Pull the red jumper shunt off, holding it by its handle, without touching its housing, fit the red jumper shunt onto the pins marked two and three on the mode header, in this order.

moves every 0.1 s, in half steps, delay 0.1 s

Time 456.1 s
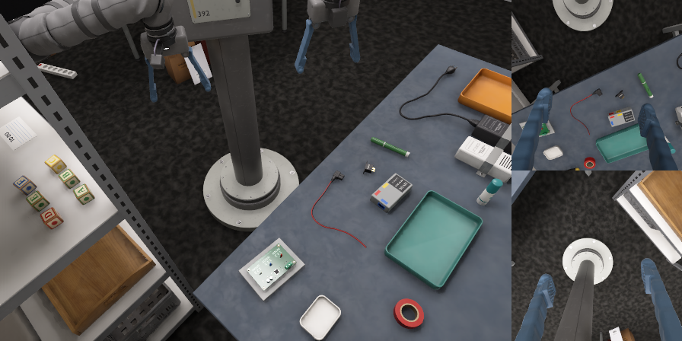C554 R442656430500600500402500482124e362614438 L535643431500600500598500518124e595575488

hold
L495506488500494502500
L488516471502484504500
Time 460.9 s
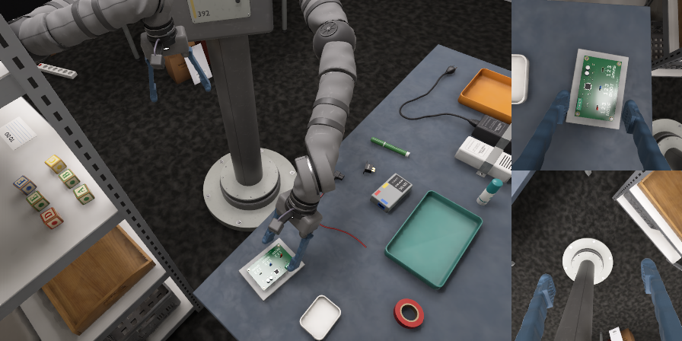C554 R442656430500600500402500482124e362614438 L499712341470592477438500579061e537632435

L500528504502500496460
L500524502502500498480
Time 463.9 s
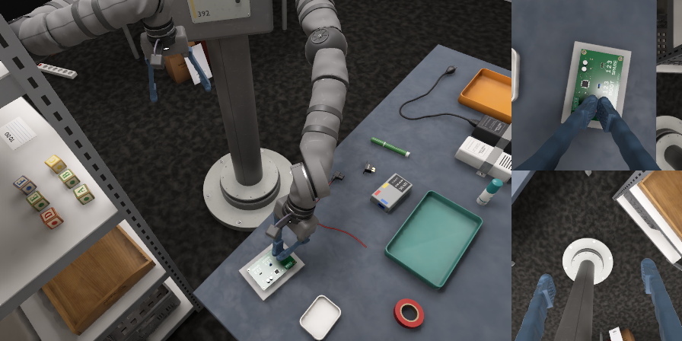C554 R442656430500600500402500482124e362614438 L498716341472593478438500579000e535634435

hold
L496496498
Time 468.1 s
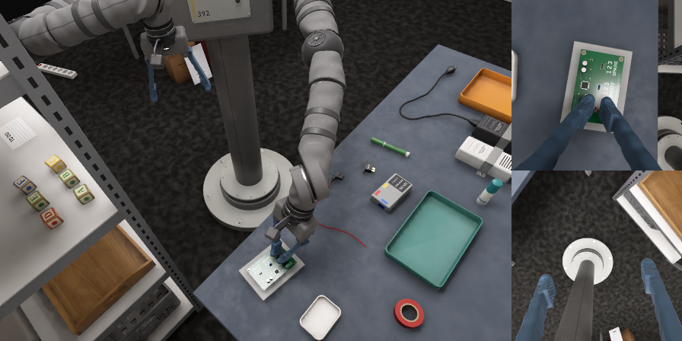C554 R442656430500600500402500482124e362614438 L498717341472593478438500579008e533635435

L498426500500500500540
L500414500500500500540
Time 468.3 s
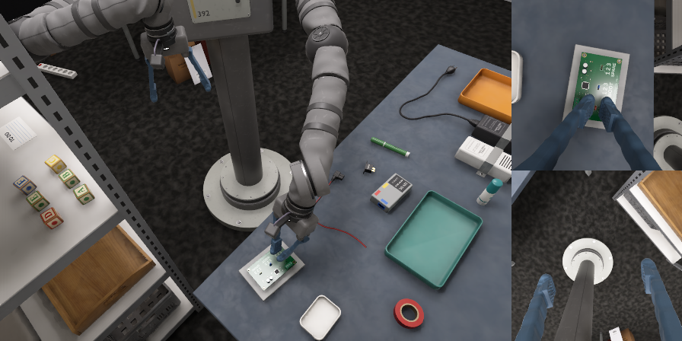C554 R442656430500600500402500482124e362614438 L498711341472593478438500578008e536631434

L500418500500500500540
L500434502500500500538
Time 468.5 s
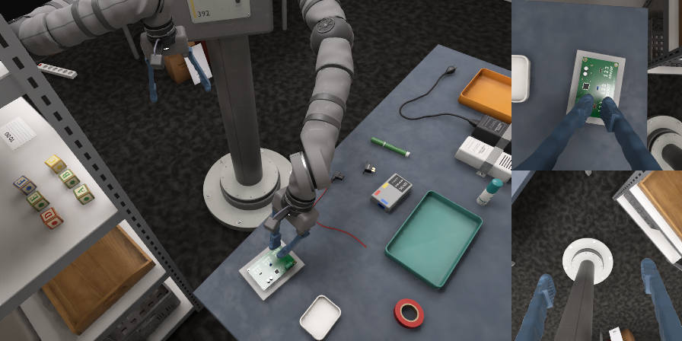C554 R442656430500600500402500482124e362614438 L498704341472593478438500578034e538626434

L500460502
hold
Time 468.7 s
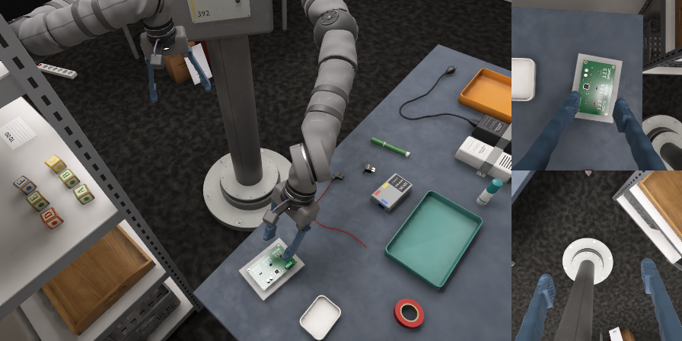C554 R442656430500600500402500482124e362614438 L498700341472593478438500578049e539623434

hold
hold
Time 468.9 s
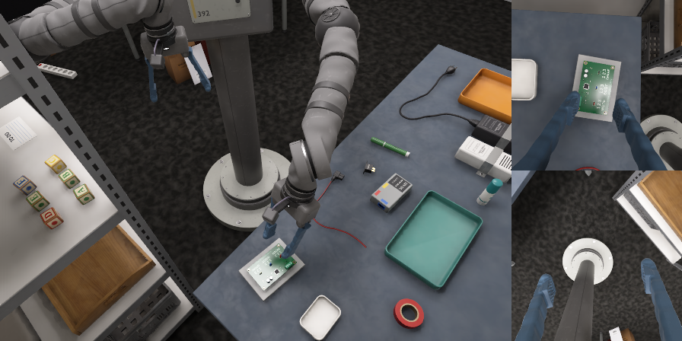C554 R442656430500600500402500482124e362614438 L498699341472593478438500578049e540623434

hold
hold
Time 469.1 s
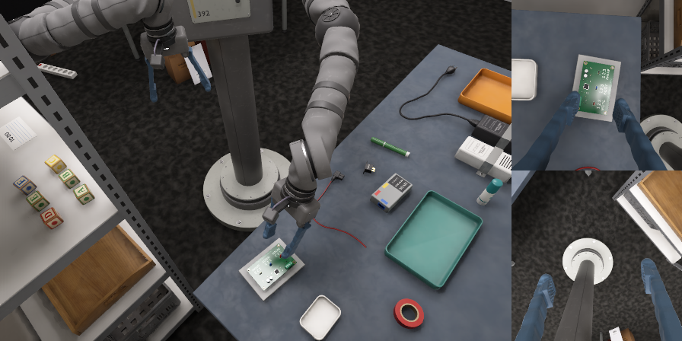C554 R442656430500600500402500482124e362614438 L498699341472593478438500578049e540623434

hold
L500500500
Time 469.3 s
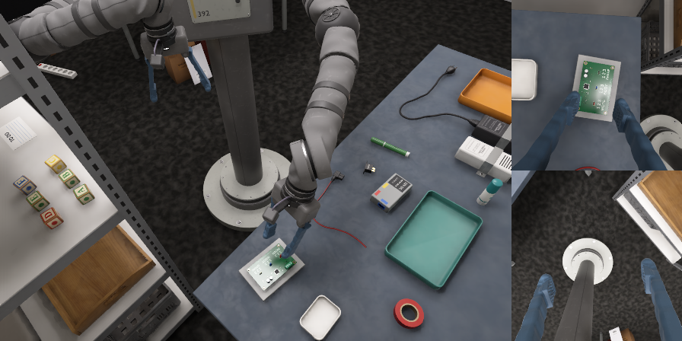C554 R442656430500600500402500482124e362614438 L498699341472593478438500578049e540623434

hold
hold
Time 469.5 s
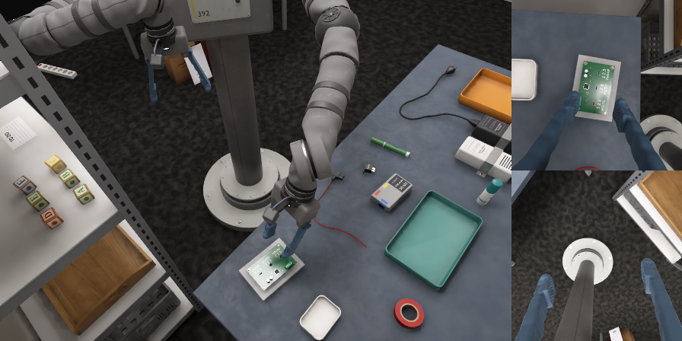C554 R442656430500600500402500482124e362614438 L498699341472593478438500578049e540623434

hold
hold
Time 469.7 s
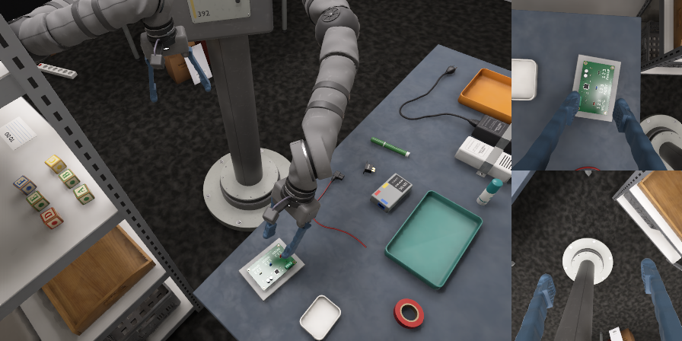C554 R442656430500600500402500482124e362614438 L498699341472593478438500578049e540623434

done
